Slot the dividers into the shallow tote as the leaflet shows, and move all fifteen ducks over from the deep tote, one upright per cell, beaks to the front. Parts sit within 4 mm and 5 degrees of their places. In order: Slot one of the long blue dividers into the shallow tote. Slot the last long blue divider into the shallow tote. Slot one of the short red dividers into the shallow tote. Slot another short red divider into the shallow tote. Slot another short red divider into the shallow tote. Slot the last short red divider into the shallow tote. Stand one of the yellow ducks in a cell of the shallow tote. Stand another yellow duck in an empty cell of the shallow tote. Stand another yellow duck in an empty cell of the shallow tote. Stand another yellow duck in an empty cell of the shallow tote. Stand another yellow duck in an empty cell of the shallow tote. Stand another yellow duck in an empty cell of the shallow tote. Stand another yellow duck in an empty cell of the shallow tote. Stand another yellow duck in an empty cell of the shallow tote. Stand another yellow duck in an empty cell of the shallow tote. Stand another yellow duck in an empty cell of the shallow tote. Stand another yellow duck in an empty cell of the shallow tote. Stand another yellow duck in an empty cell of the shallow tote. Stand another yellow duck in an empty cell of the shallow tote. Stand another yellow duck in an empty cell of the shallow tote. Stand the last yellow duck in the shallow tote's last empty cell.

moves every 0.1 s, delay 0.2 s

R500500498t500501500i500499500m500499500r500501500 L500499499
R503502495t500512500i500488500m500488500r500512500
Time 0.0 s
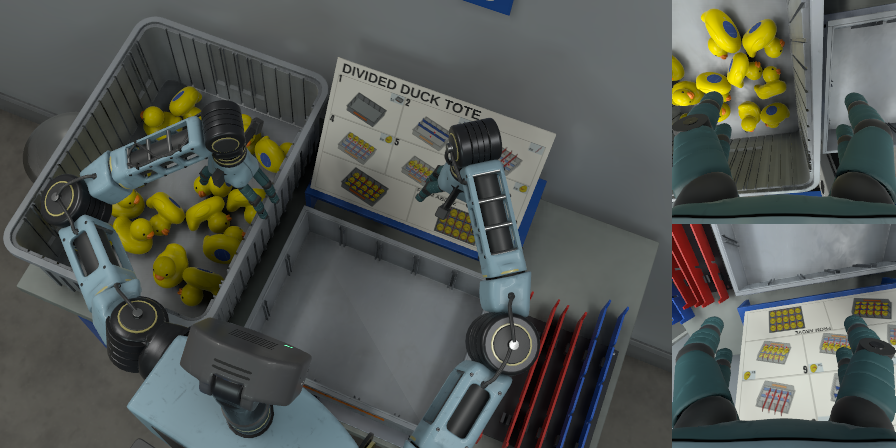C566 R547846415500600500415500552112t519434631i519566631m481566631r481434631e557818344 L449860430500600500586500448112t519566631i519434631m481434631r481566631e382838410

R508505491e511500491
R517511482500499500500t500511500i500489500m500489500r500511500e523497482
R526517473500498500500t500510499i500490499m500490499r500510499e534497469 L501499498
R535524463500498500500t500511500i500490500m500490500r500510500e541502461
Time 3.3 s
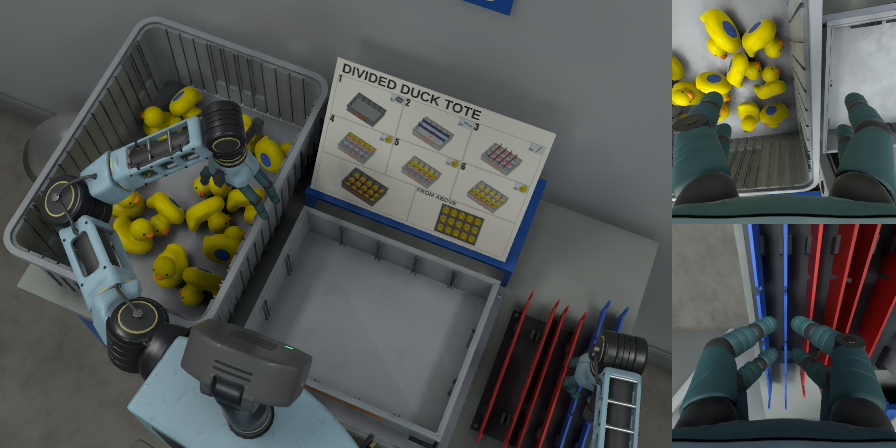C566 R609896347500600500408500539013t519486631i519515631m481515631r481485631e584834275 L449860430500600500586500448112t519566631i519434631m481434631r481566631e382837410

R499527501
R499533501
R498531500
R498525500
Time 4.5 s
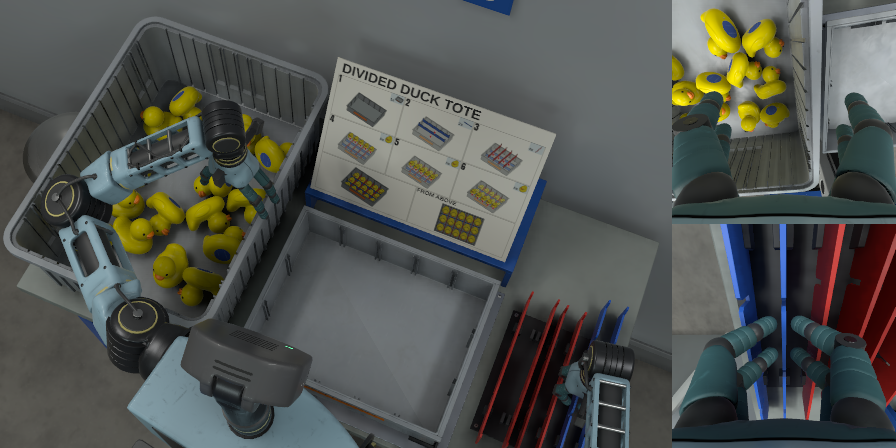C566 R608913348500600500408500539013t519486631i519515631m481515631r481485631e585838277 L449860430500600500586500448112t519566631i519434631m481434631r481566631e382837410

hold
Rt500505500i500494500m500494500r500506500
Rt500506500i500494500m500494500r500506500
R500498499t500506500i500494500m500494500r500506500
R500491499t500505497i500492496m500492496r500509496
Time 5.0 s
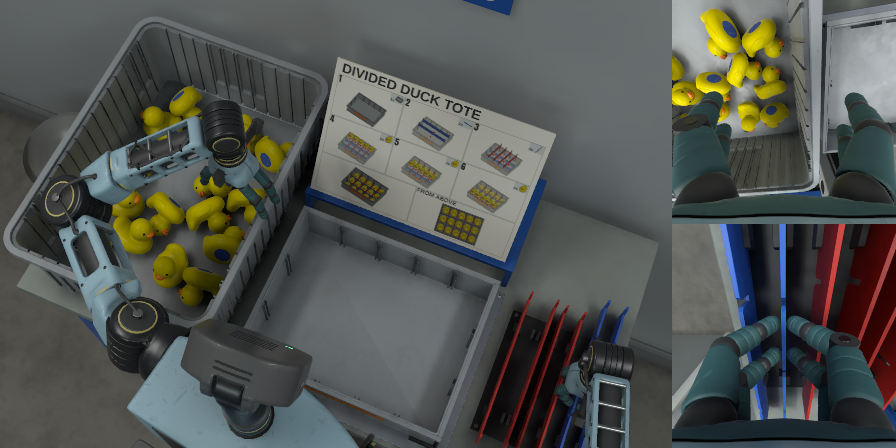C566 R608913348500600500408500539003t519490631i519509631m481509631r481491632e585838277 L449860430500600500586500448112t519566631i519434631m481434631r481566631e382837410

R499481499t500515491i500476486m500476486r500523486
R499463500t500523484i500464473m500464473r500535473
R498447500500498500500t500525483i500463470m500463470r500537470
R493434502500492500500t500524484
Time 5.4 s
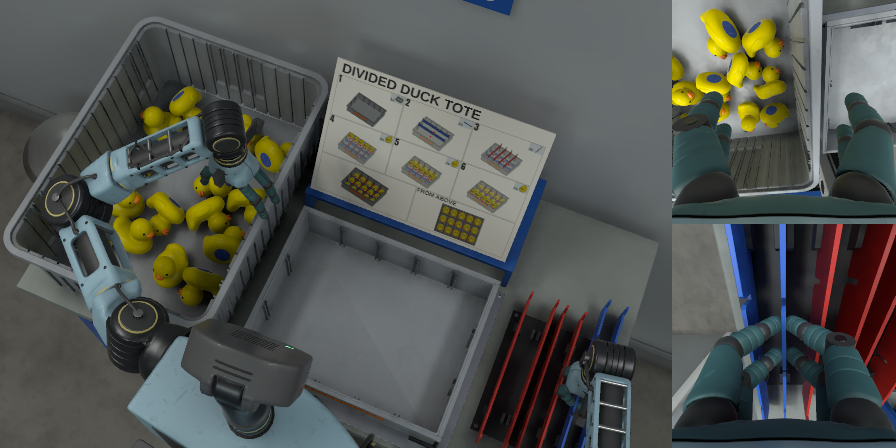C566 R608909348500600500408500539000t519493630i519507631m481507631r481493631e585836276 L449860430500600500586500448112t519566631i519434631m481434631r481566631e382837410

R482431507500483501500r500536471
R463446516499474501500t500523485
R444467524499468500500i500464471e503493519
R431485530499466500500e504496527
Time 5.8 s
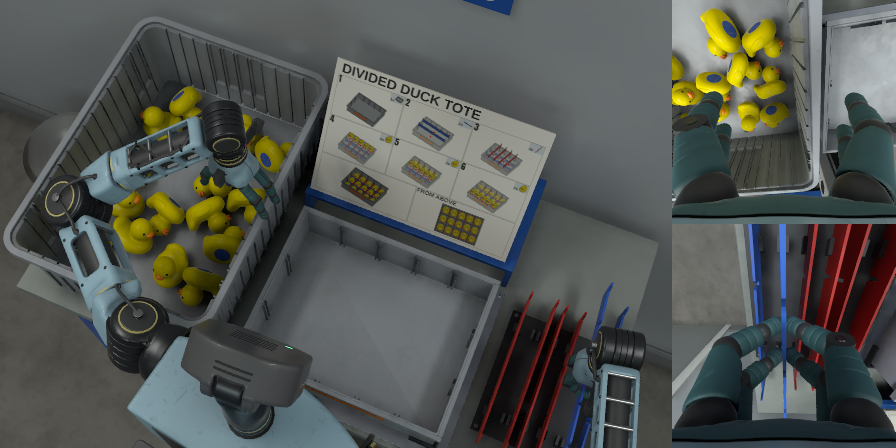C566 R605887349500600501404500528000t519493630i519507631m481507631r481493631e585832276 L449860430500600500586500448112t519566631i519434631m481434631r481566631e383837410

R426494532500466500500e503497533
R424499532500467501500 L499500499
R423500532500467501500
R423501532500467501500
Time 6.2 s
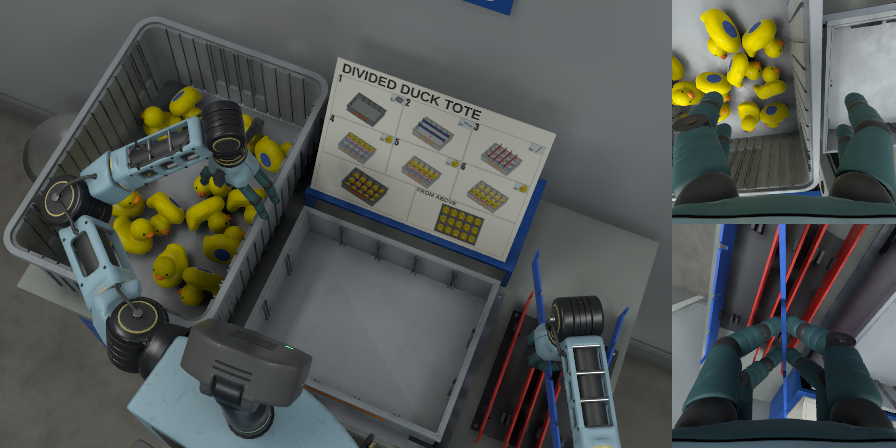C566 R579882362501600500401501484000t519493630i519506631m481507631r481493631e586831286 L449860430500600500586500448112t519566631i519434631m481434631r481566631e383838410

R423501532500467501500
R423501532500467501500
R422500533500467501500
R422501533501467501500e474499563
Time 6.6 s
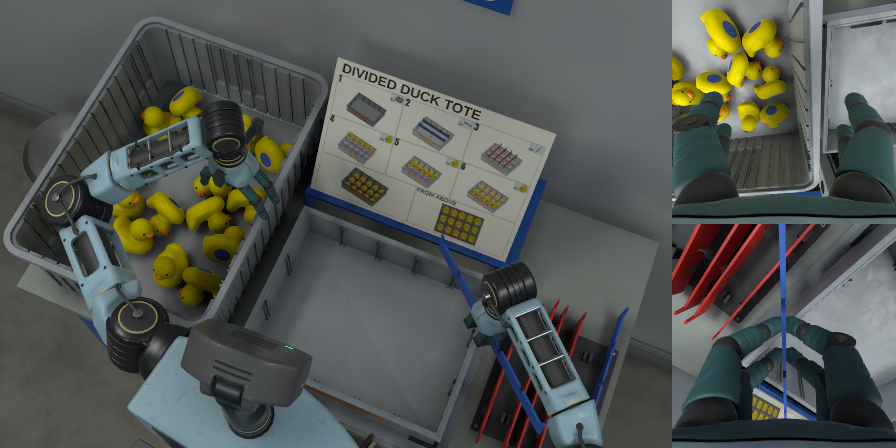C566 R557882373501600499413500451000t519493630i519506631m481507631r481494631e584832305 L449860430500600500586500448112t519566631i519434631m481434631r481566631e383838410

R423501532501467501500
R429503529501469501500
R436506526501471501500
R450508520501478501500
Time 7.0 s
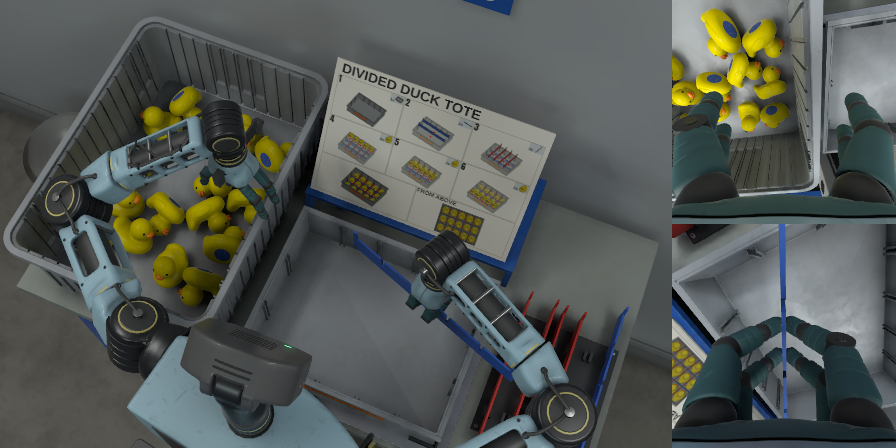C566 R528883387500600499441500419000t519493630i519506631m481507631r481494631e575832327 L449860430500600500586500448112t519566631i519434631m481434631r481566631e383838410

R465509513501484501500
R481506507
hold
hold
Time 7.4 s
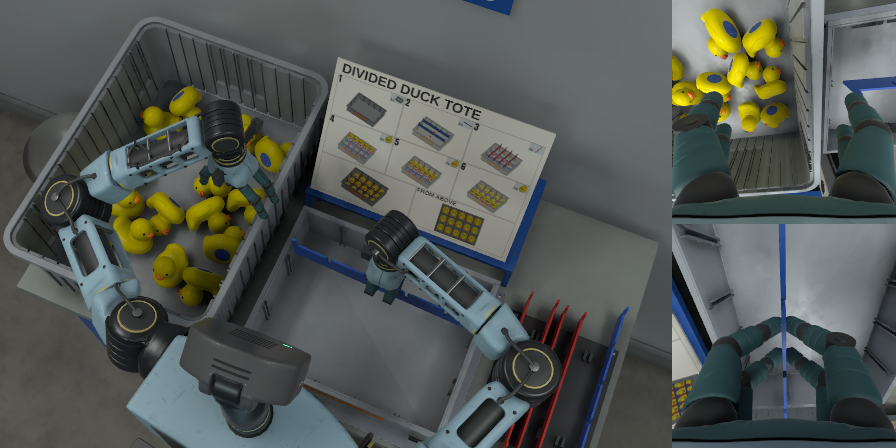C566 R515885393500600499459499409000t519493630i519506631m481507631r481494631e566833337 L449860430500600500586500448112t519566631i519434631m481434631r481566631e383838410

hold
hold
hold
hold
R501500498
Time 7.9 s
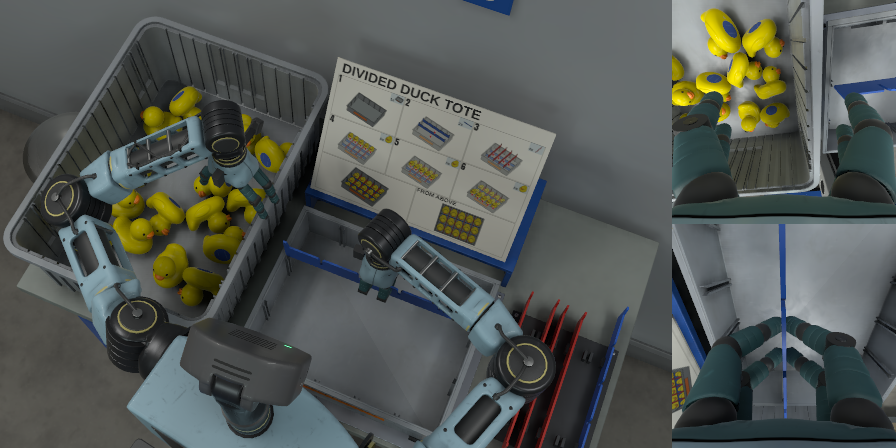C566 R514886394500600500461500408000t519493630i519506631m481507631r481494631e566833337 L449860430500600500586500448112t519566631i519434631m481434631r481566631e382838410

Rt500523486m500463470
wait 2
R500501499501500501500
R500502499501500502500
R501505499501500502500
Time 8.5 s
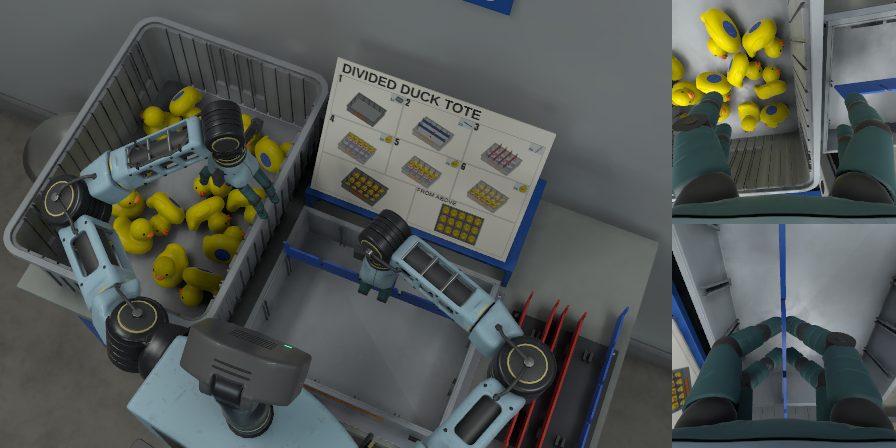C566 R514886394499600500461500408000t519493630i519506631m481507631r481493631e566834337 L449860430500600500586500448112t519566631i519434631m481434631r481566631e382838410

R502506499501501502500
R502508498
R502508498501500501500
R502510498
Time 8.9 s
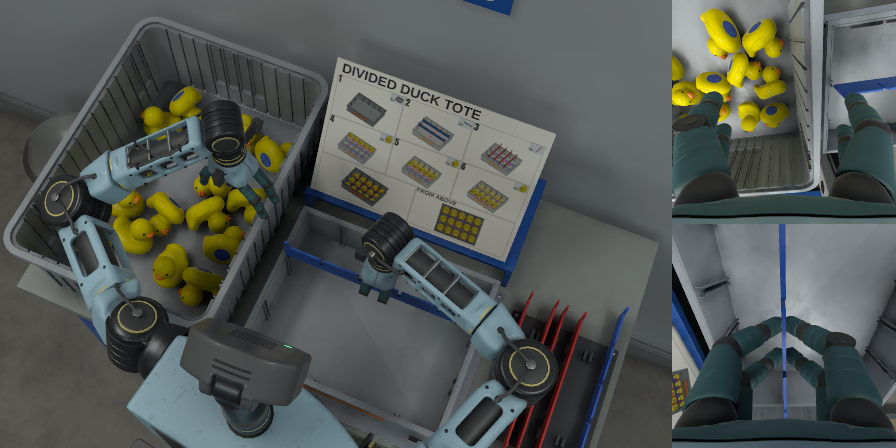C566 R514888394497600501460500408000t519493630i519506631m481507631r481493631e567835336 L449860430500600500586500448112t519566631i519434631m481434631r481566631e382838410

R501513498500500500500
R501520499499500499500
R500526499499500498500
R500531499t500522487m500463469r500537470
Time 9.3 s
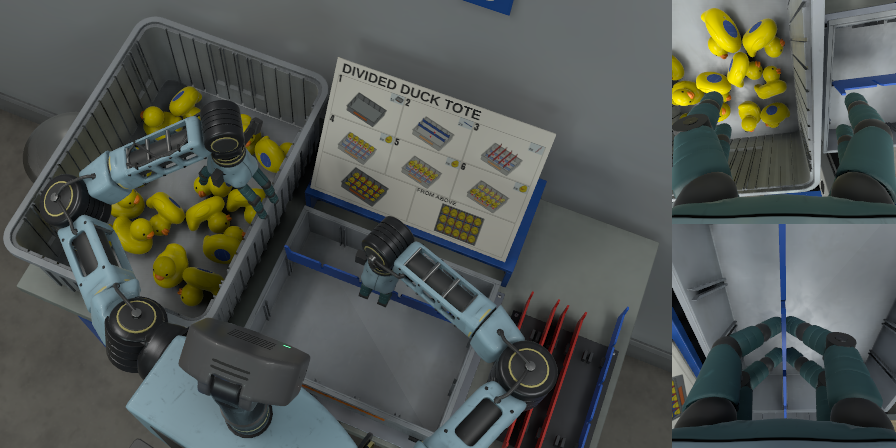C566 R514894394499600500460500408000t518493629i519506630m481507631r481493631e567837336 L448860430500600500586500448112t519566631i519434631m481434631r481566631e382838410

R500533499500500500500
R501541498t500523486i500465473m500464471r500536471
R502501501500500500500
R502500502
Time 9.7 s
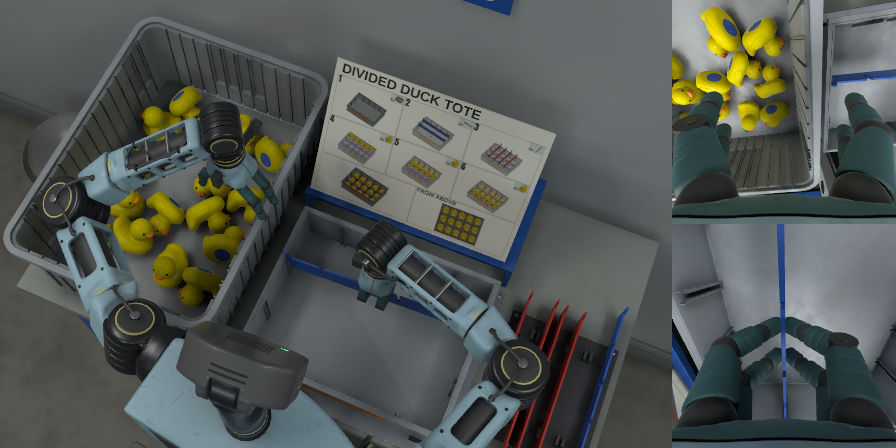C566 R514897394501600502460502408000t519492629i519505628m481505629r481492630e565838337 L448860429500600500585500448112t519566631i519434631m481434631r481566631e383837410

hold
hold
hold
hold
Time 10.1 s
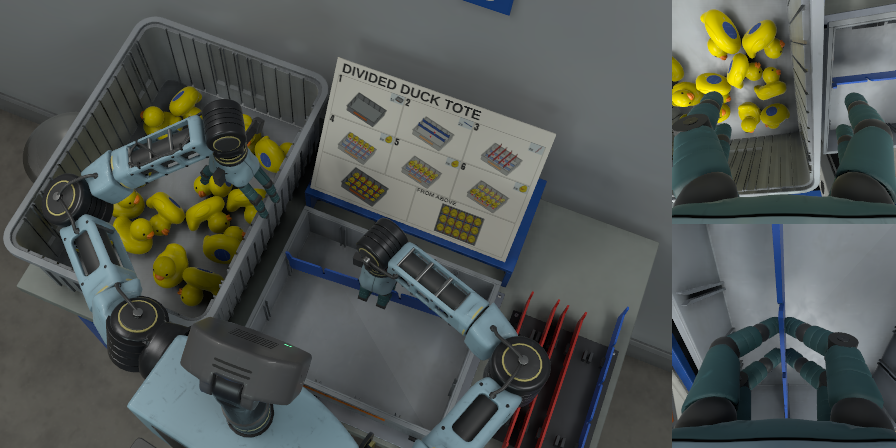C566 R514897394502600500461501408000t518492629i519505628m481506629r481493630e565838338 L449860430500600500586500448112t519566631i519434631m481434631r481566631e383838410

R500498498
R499496497500501501500
R498494496500501502500
R499493497501501503500
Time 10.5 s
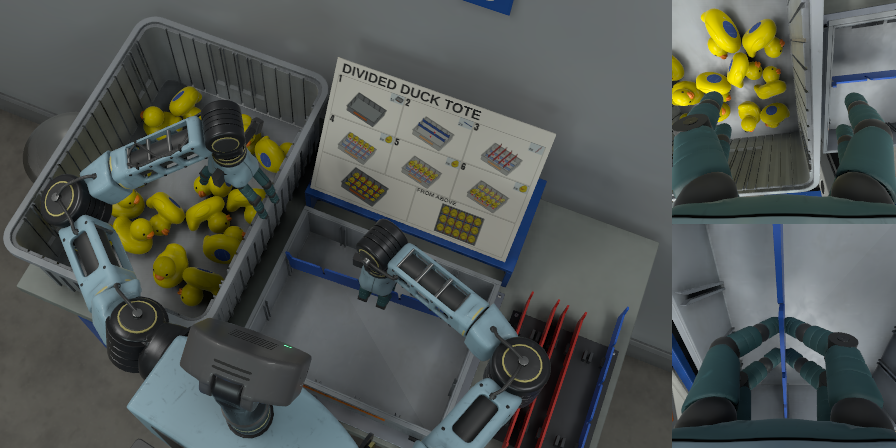C566 R514896394501600500460501408000t518492629i519505629m481506629r481492630e565838337 L449860430500600500586500448112t519566631i519434631m481434631r481566631e383838410

R499493498501500503500
R499492499501500503500
R500492499501500504500
R500493499501500504500
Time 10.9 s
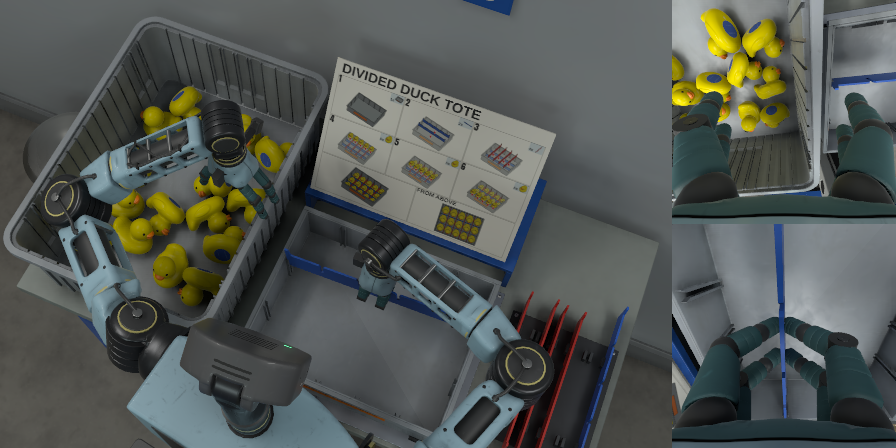C566 R514894394498600501460500408000t519492629i519505629m481506629r481492630e566838336 L449860430500600500586500448112t519566631i519434631m481434631r481566631e382838410

R500495499501500503500
hold
hold
hold
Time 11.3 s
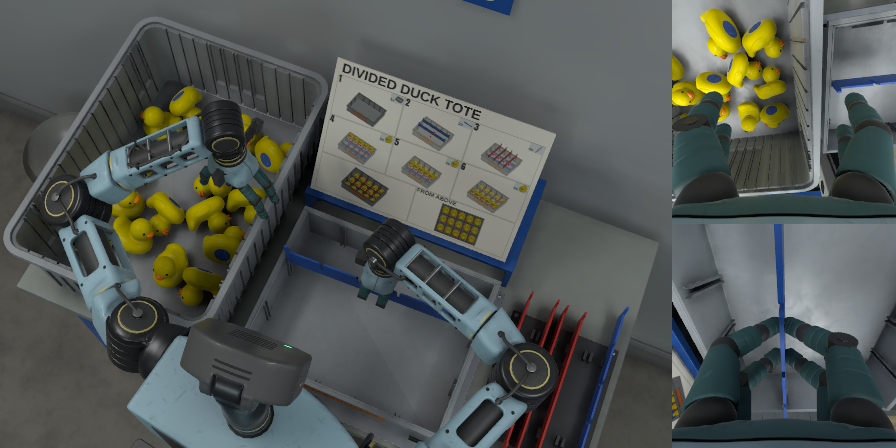C566 R514892394495600502460500408000t519492629i519505629m481506629r481492630e568838335 L449860430500600500586500448112t519566631i519434631m481434631r481566631e382838410

hold
R500500498501500501500
R500502498501500502500
R500504498501500503500
R501505498501500504500
R501505498502500504500
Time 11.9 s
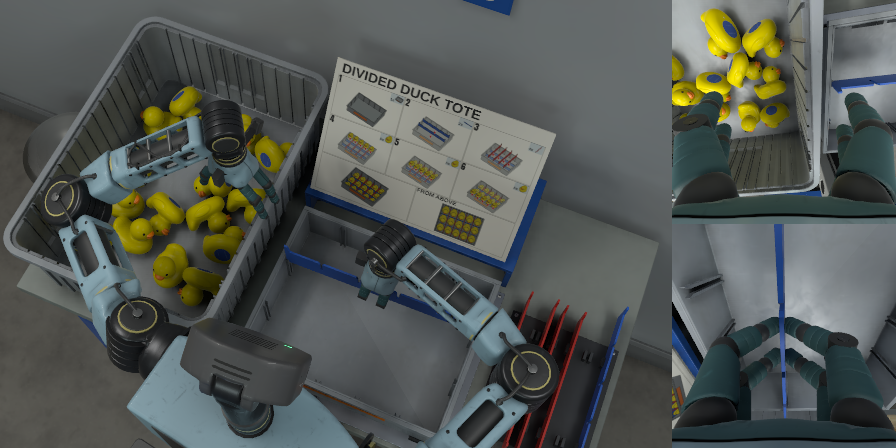C566 R514893394494600503460500408000t519492629i519505629m481506629r481492630e568838334 L449860430500600500586500448112t519566631i519434631m481434631r481566631e382838410

R500506498
R500506498501500502500
R500506498501500502500
R500506498
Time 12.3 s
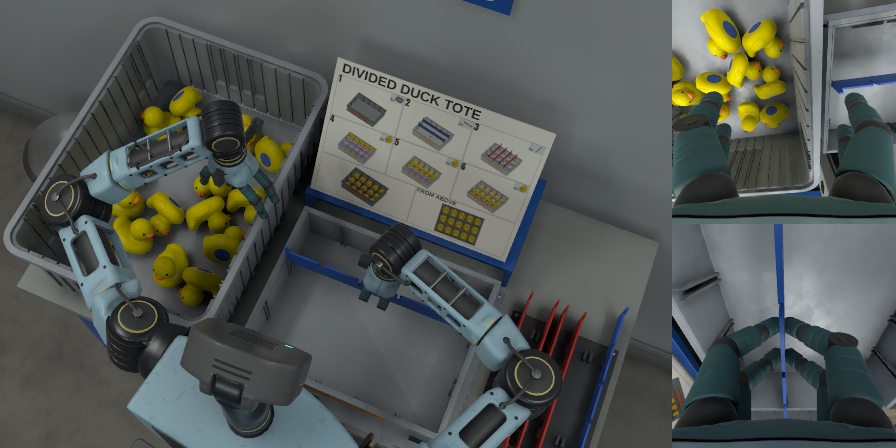C566 R514895393490599505460500408000t519492629i519505629m481506629r481492630e569840333 L449860430500600500586500448112t519566631i519434631m481434631r481566631e382838410

hold
R500502499500500501500
hold
hold
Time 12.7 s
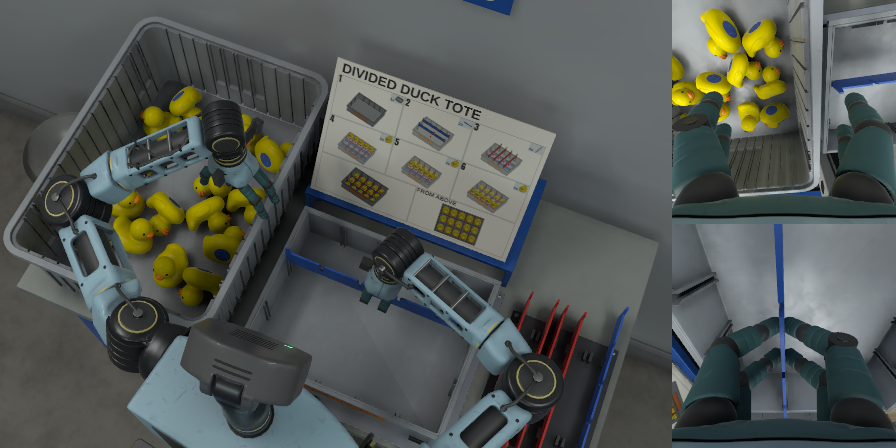C566 R514896393489599506460501408000t519492629i519505629m481506629r481492630e570841332 L449860430500600500586500448112t519566631i519434631m481434631r481566631e382838410

R499501499
R500505498
R500511498
R500519498
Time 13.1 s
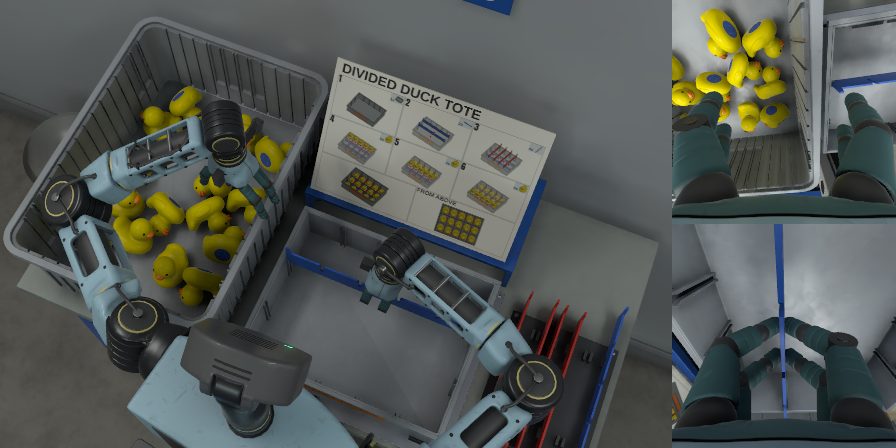C566 R514897393488599506460500408000t519492629i519505629m481506629r481492630e570841332 L449860430500600500586500448112t519566631i519434631m481434631r481566631e382838410

R500526498
R500529498
R500528499
R500524498
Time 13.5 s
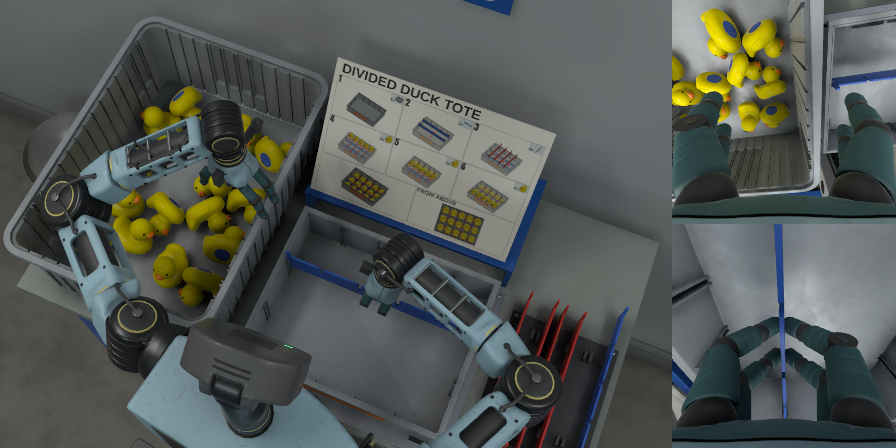C566 R514904393488599505460500408000t519492629i519505629m481506629r481492630e569845331 L449860430500600500586500448112t519566631i519434631m481434631r481566631e382838410

R500519498
R500514498
R500509499
R500505499
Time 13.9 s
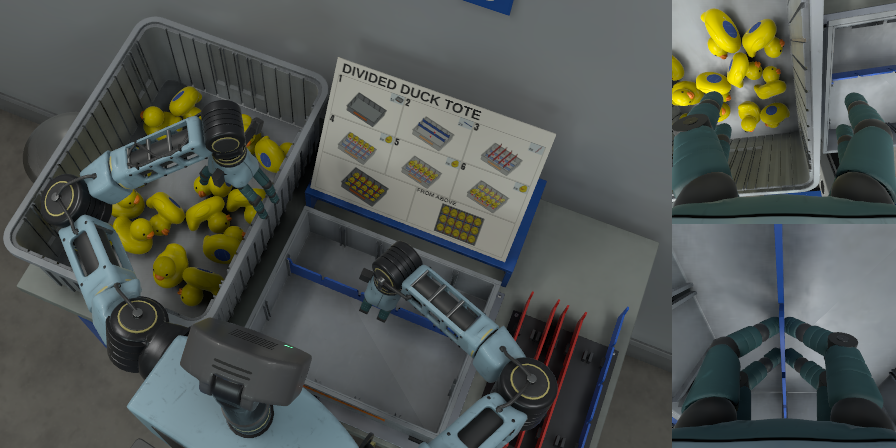C566 R514912393488599505460500408000t519492629i519505629m481506629r481492630e569848331 L449860430500600500586500448112t519566631i519434631m481434631r481566631e382838410

hold
hold
hold
R501502498t500513494i500481490m500480489r500521489
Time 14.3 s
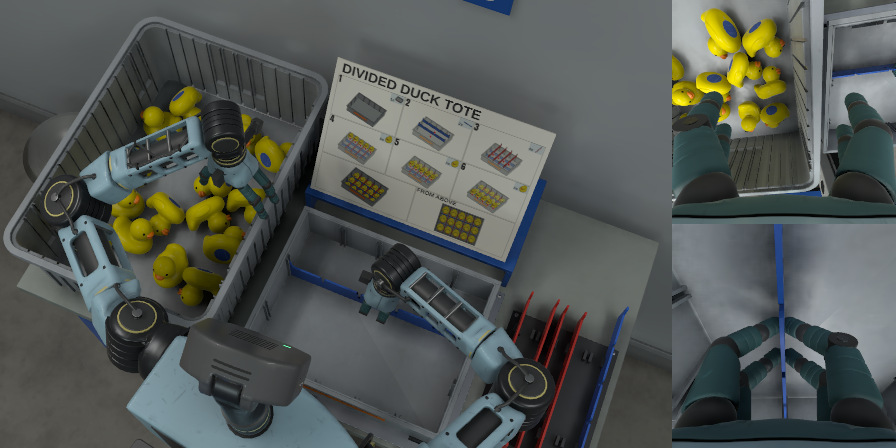C566 R514913393489599505460500408000t519492629i519505629m481506629r481492630e568848332 L449860430500600500586500448112t519566631i519434631m481434631r481566631e382838410

R501503498t500499500i500499500m500500501r500499500
Rt500498500i500502500m500502500r500498500
R501501498t500497500i500503500m500503500r500497500
R501494499m500502499
R502482498500501500500
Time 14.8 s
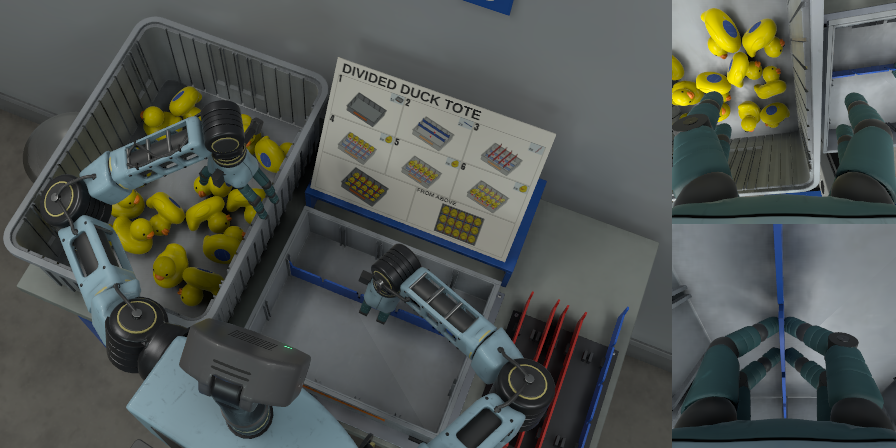C566 R514914393488599505460500408001t518489630i519507629m481507630r481490631e568848331 L449860430500600500586500448112t519566631i519434631m481434631r481566631e382838410

R506466496500504500500
R513453493499509500500i500502501m500503501r500498500
R526447488498516500500i500503501
R540447483497522499500t500499501i500504501m500504501r500498500
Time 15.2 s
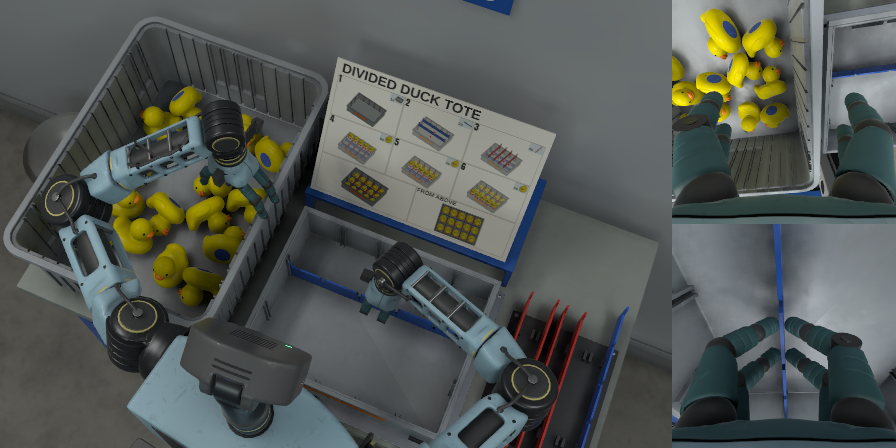C566 R515906393488599506457500410004t518488630i519509629m481509629r481489631e571844330 L449860430500600500586500448112t519566631i519434631m481434631r481566631e382838410

R551451478496525499500t500498501i500504501m500503501
R557455474496526499500i500503501m500503501r500499500e526476459
R561460472496527499500
R564466471496528499500
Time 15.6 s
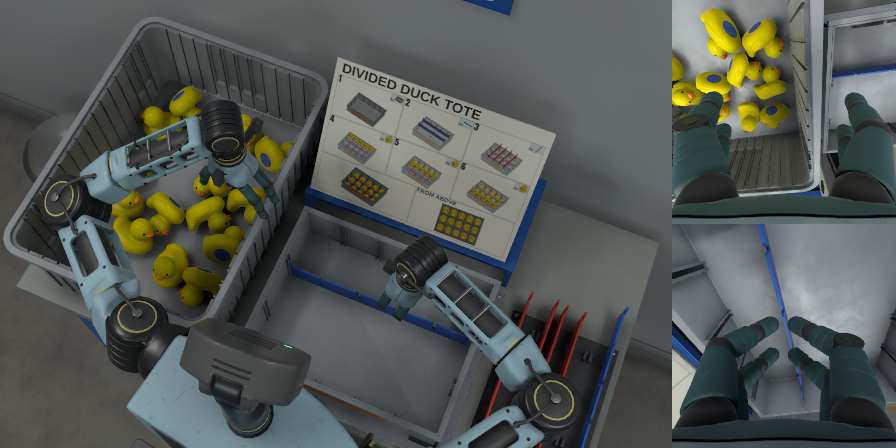C566 R529889386490599506436498423009t518487631i519512630m481513631r481487631e579837318 L449860430500600500586500448112t519566631i519434631m481434631r481566631e382838410

R567476470496528499500
R569485469496528499500
R571492468496527498500i500501500
R571497468496527498500
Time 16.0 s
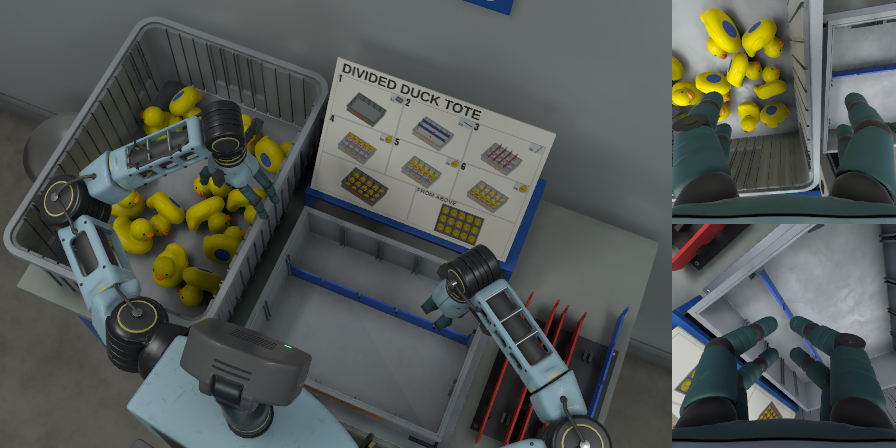C566 R550878376493600505415496448011t518486631i519513631m481514631r481486631e585832301 L449860430500600500586500448112t519566631i519434631m481434631r481566631e382837410

R571500468496527498500
R571504468497528498500
R571510468498528498500
R569517469498528498500
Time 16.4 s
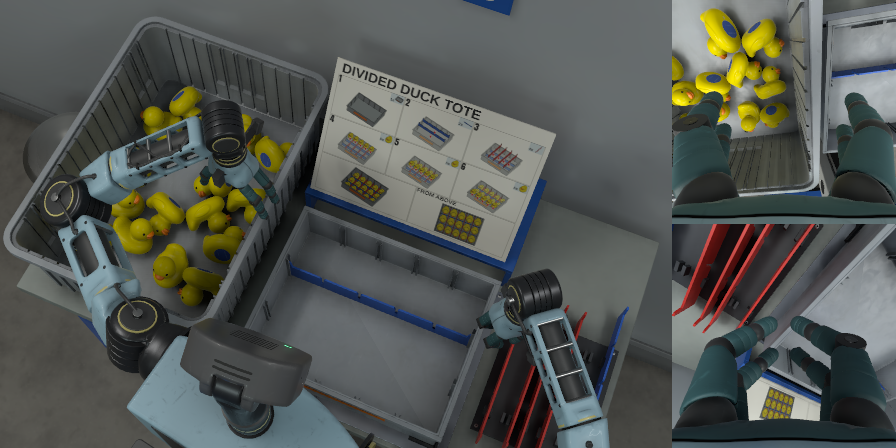C566 R578877363495600503402496482012t518486631i519514631m481514631r481486631e586831286 L449860430500600500586500448112t519566631i519434631m481434631r481566631e382837410

R568524469498528497500
R565529471498527497500
R559533473498525497500
R551533476498523497500
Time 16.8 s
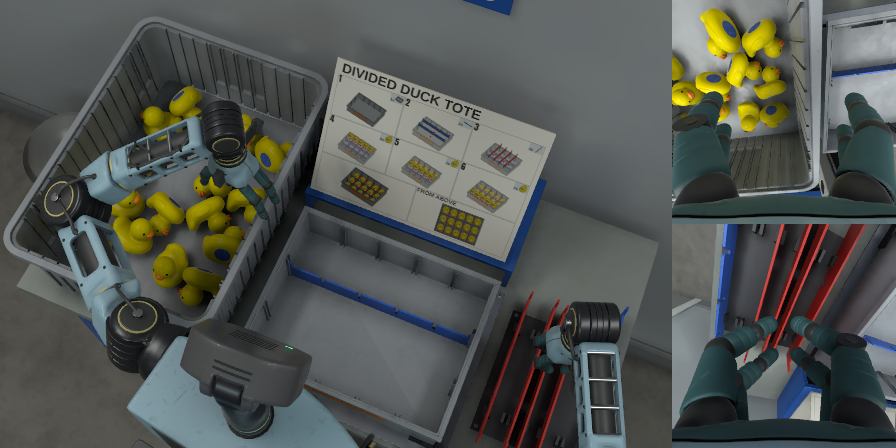C566 R598883354497600502401497511012t518486631i519514631m481514631r481486631e585833277 L449860430500600500586500448112t519566631i519434631m481434631r481566631e382837410

R538529482499517497500
R526522487500512498500
R514513493
R506506496
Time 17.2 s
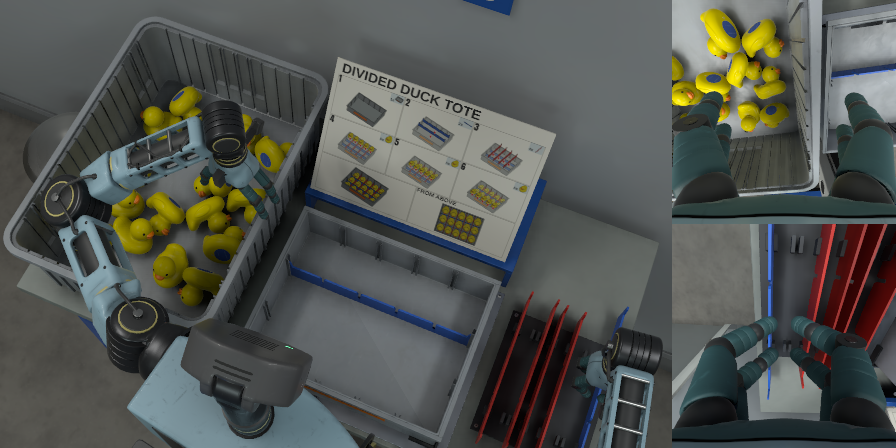C566 R615895345499600501407499537012t518486631i519514631m481514631r481486631e584834275 L449860430500600500586500448112t519566631i519434631m481434631r481566631e382837410

hold
hold
hold
hold
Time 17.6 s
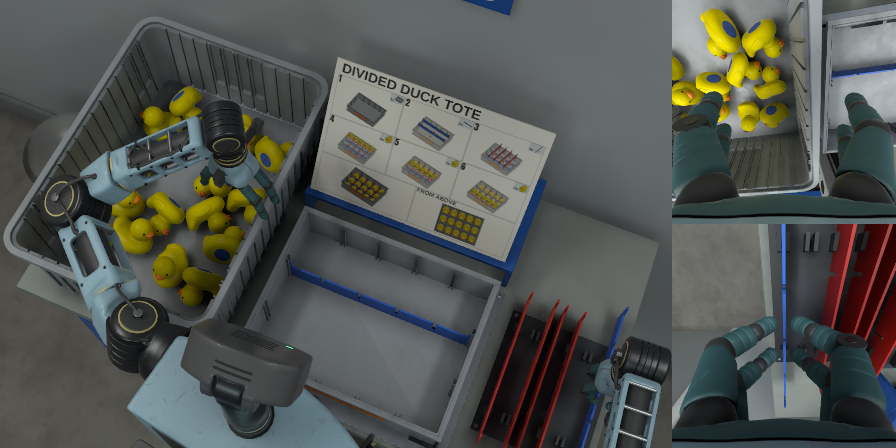C566 R617896344500600501408500539012t518486631i519514631m481514631r481486631e584835275 L449860430500600500586500448112t519566631i519434631m481434631r481566631e382837410

hold
R498499500
hold
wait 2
R499507499
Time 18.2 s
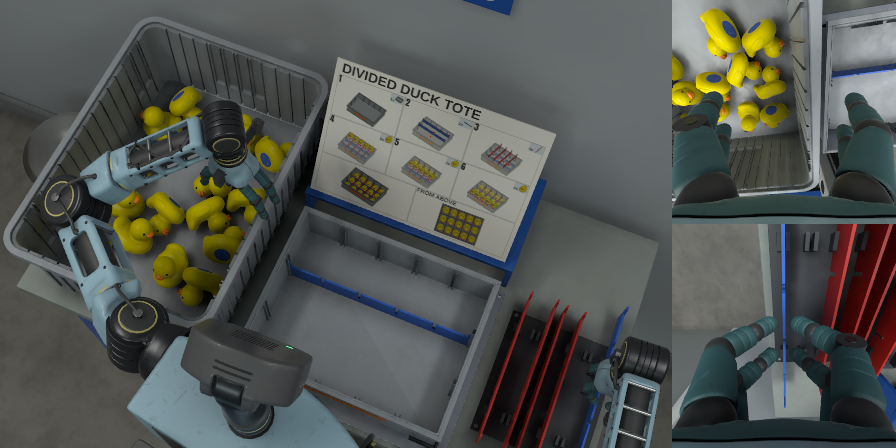C566 R617896345500600501408500539012t518486631i519514631m481514631r481486631e584835275 L449860430500600500586500448112t519566631i519434631m481434631r481566631e382837410

R499516499
R499528499499500500500
R499534499e501504507
R499531499
R499524499
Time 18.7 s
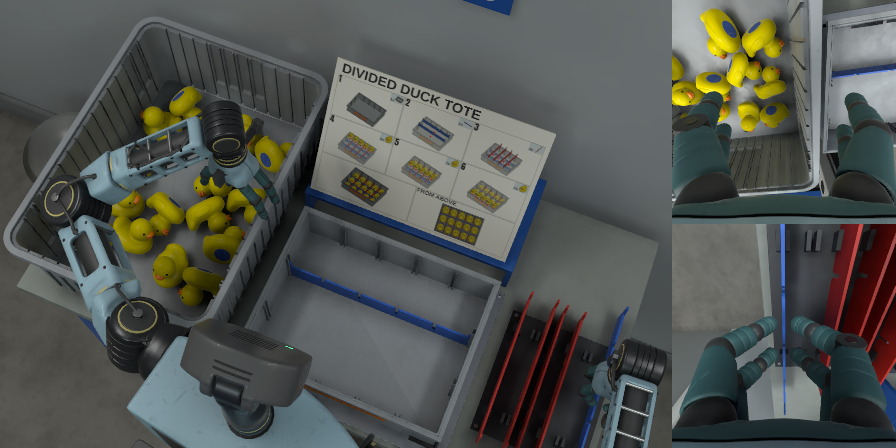C566 R616903344500600500408500539012t518486631i519514631m481514631r481486631e584836276 L449860430500600500586500448112t519566631i519434631m481434631r481566631e382837410

R499516499
R499511499
R499506499
hold
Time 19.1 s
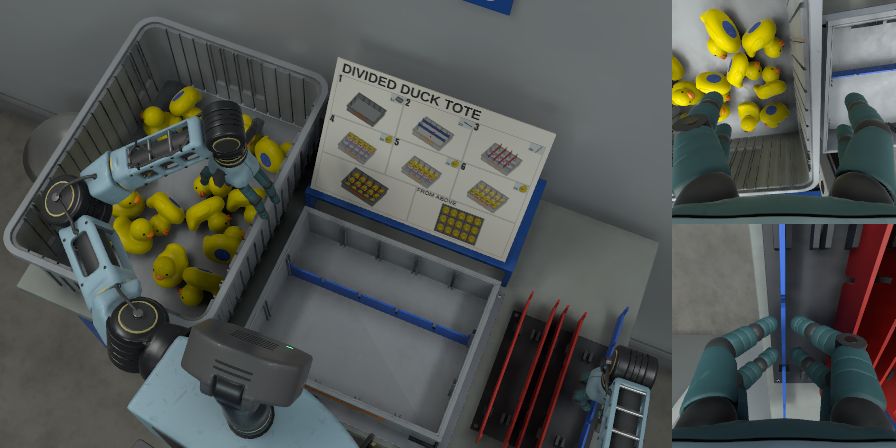C566 R616911344500600500408500539012t518486631i519514631m481514631r481486631e585837277 L449860430500600500586500448112t519566631i519434631m481434631r481566631e382837410

hold
hold
Rt500504500i500496500m500495500r500504500
hold
Rt500504500i500496500m500495500r500504500
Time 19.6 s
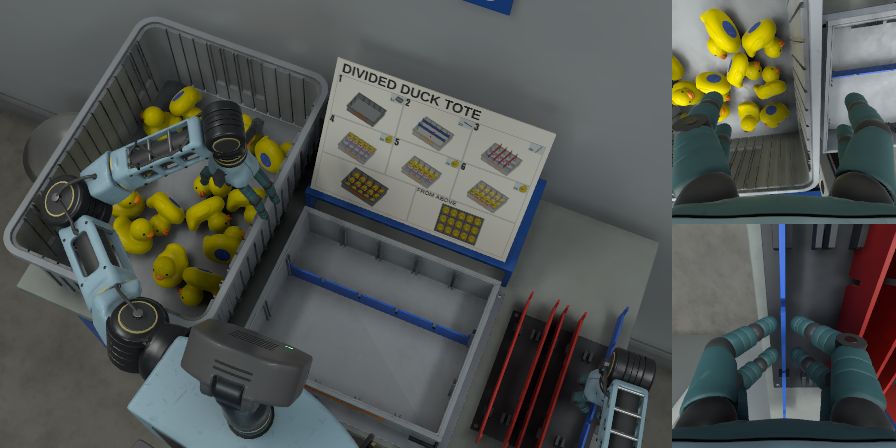C566 R616913344500600500408500539012t518486631i519514631m481514631r481486631e585837277 L449860430500600500586500448112t519566631i519434631m481434631r481566631e382837410

Rt500504500i500496500m500495500r500505500
Rt500504500i500496500m500495500
Rt500502500i500496500m500499499r500505500
Ri500499500m500497499r500502500
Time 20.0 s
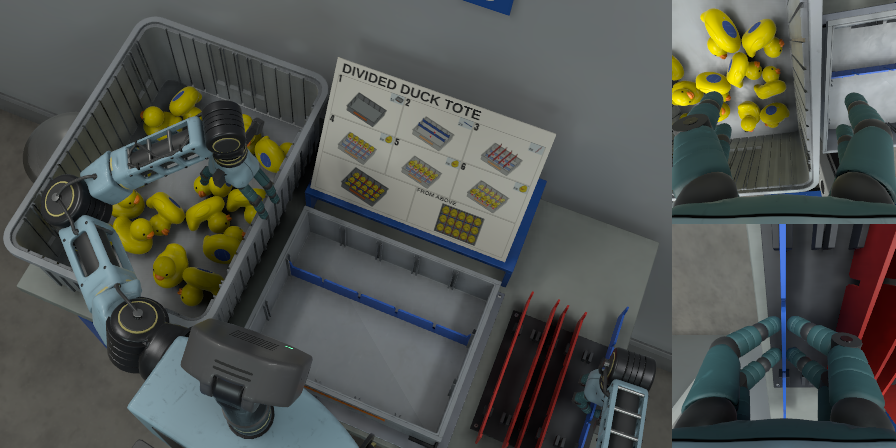C566 R616913344500600500408500539003t518491631i519510631m481509632r481491631e585837277 L449860430500600500586500448112t519566631i519434631m481434631r481566631e382837410

Rt500510495i500484492m500482491r500516492
Rt500520488i500471480m500468479r500529480
Rt500526483i500463471m500461470r500537470
R499498500i500465473
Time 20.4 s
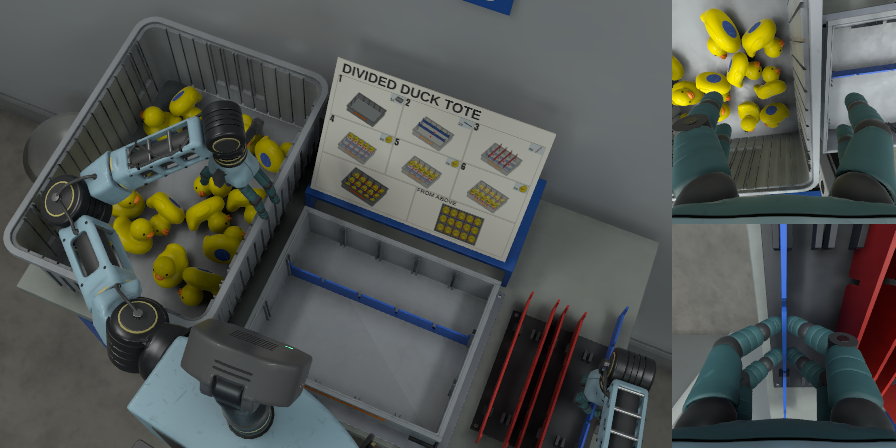C566 R616913344500600500408500539000t518493630i519507630m481507631r481493631e585837277 L449860430500600500586500448112t519566631i519434631m481434631r481566631e382837410

R499491500t500524485r500536472
R499481500
R500464499
R499448499500499500500
